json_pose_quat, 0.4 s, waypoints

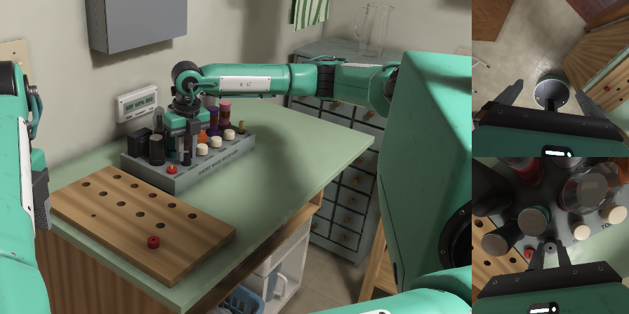R 553 -489 978, 0 -1 -100, -74 -68 0, 25. L 623 135 1164, 0 0 -100, 0 -100 0, 110. Base. Camera 310 555 1572, 9 -87 -49, -99 -14 6
{"right": {"position": [0.553, -0.489, 0.978], "rotation": [0.002, 0.916, -0.402, 0.003], "gripper": 0.025}, "left": {"position": [0.623, 0.135, 1.164], "rotation": [0.001, -1.000, 0.000, 0.001], "gripper": 0.110}, "base": [0.000, 0.000, 0.000]}

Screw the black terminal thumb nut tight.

{"right": {"position": [0.552, -0.488, 0.979], "rotation": [0.001, 0.669, -0.743, -0.002], "gripper": 0.000}, "left": {"position": [0.622, 0.135, 1.165], "rotation": [0.000, -1.000, 0.000, 0.000]}}
